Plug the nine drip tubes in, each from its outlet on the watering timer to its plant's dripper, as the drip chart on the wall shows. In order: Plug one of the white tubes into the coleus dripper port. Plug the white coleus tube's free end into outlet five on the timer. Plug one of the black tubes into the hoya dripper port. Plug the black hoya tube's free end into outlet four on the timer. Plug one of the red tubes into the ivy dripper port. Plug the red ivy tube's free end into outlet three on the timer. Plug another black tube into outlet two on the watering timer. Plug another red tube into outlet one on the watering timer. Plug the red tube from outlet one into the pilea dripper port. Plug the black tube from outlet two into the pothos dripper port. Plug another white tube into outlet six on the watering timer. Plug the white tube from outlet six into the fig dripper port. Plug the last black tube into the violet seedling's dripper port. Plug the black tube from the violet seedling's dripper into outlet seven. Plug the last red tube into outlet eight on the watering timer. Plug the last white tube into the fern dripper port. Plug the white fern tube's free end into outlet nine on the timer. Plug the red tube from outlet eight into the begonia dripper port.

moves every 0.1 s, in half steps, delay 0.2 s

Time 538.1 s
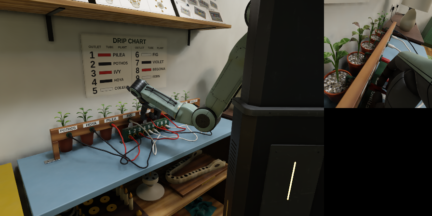C517 R482598523478594526576500564003t522539629i524570631m508552589r487548580e550567444

R499500504t502512495i502490493m500500497r500500497
R497500505t502519492i503485490m500500496r500500496
R496500508t502517492i503485491m500500496
R494500508t503517493i503483491m500500496r500500497
R490500509m500500496r500500497
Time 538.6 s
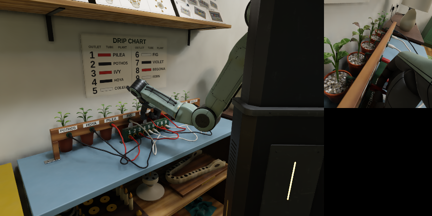C517 R482598524478594526577500564000t522541627i526568630m508552586r487549576e550567445

R490502509m500500496r500500497
Rt504516492m500500496r500501497
Rm500500496r500501497
hold
Rm500501497r500501497
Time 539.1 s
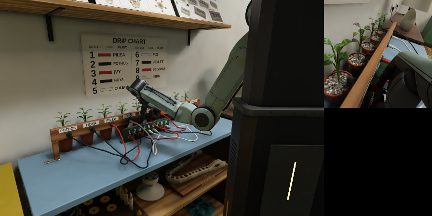C517 R481598524478594526577500564000t521542627i525568630m508552581r487549572e549566445

R494500508t503511495i502489494m500501499r500500498
R496500506t501502499i501497499m500500501r500500501
R499502503t500499500i500499500
Ri500501500
R501502502t500499500
